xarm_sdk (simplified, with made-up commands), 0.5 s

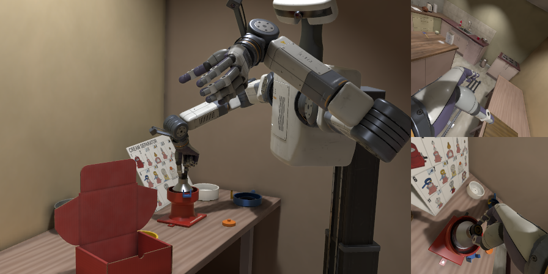R 336 -556 183, 0 0 -100, -53 -85 0, 14, tips 16 27 124, 15 67 125, 6 43 65, -9 40 58, -21 40 53. L 448 512 626, 87 16 -46, 19 -98 1, 96, tips 15 12 123, 21 -106 124, 4 -106 125, -13 -107 122, -28 -104 102. Base. Camera 596 1618 723, -15 -97 -18, -99 15 3
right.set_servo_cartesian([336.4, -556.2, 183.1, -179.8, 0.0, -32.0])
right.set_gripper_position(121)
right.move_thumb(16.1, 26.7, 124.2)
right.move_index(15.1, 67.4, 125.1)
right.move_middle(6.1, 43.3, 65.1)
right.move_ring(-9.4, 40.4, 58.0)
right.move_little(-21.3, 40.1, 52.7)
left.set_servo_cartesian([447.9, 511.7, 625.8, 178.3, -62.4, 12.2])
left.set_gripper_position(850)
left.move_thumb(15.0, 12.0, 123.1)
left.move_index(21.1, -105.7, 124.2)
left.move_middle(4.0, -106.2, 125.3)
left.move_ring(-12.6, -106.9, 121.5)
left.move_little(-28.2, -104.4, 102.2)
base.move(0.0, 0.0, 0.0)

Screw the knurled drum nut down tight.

right.set_servo_cartesian([336.3, -556.4, 182.8, -180.3, 0.2, -33.2])
right.set_gripper_position(197)
right.move_thumb(15.4, 21.5, 124.4)
right.move_index(14.9, 73.0, 125.6)
right.move_middle(6.1, 43.3, 66.0)
right.move_ring(-9.4, 40.1, 59.3)
right.move_little(-21.2, 39.7, 54.1)
left.set_servo_cartesian([447.6, 512.1, 625.7, 178.3, -62.4, 12.2])
base.move(0.1, 0.1, 0.0)
